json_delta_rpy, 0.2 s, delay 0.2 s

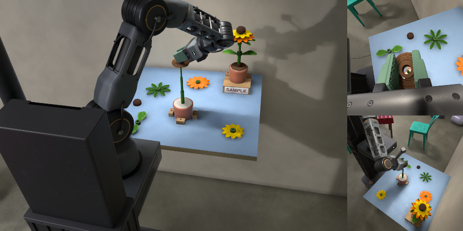R 468 -112 1082, 13 84 -53, 99 -16 0, 24. Base. Camera -589 -400 1668, 75 24 -62, 25 -97 -6

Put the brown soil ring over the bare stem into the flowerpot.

{"arm": {"position": {"x": -0.1, "y": 0.1, "z": -20.0}}}
